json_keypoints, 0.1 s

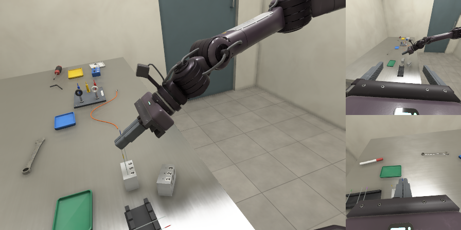R 702 183 105, 66 52 -54, 62 -78 0, 0. L 356 495 322, 71 -66 -24, -69 -71 -11, 110. Camera 430 529 397, 33 -81 -49, -94 -33 -9
{"right": {"points": [623.3, 120.2, 169.7, 695.8, 191.0, 104.6, 708.5, 175.0, 104.6]}, "left": {"points": [270.5, 573.6, 351.2, 311.0, 448.2, 315.5, 401.2, 540.9, 329.2]}}

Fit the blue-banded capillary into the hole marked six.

{"right": {"points": [627.6, 123.6, 163.4, 699.7, 194.8, 98.3, 713.3, 177.8, 98.3]}, "left": {"points": [270.4, 573.6, 351.1, 310.9, 448.3, 315.3, 401.1, 540.9, 329.2]}}
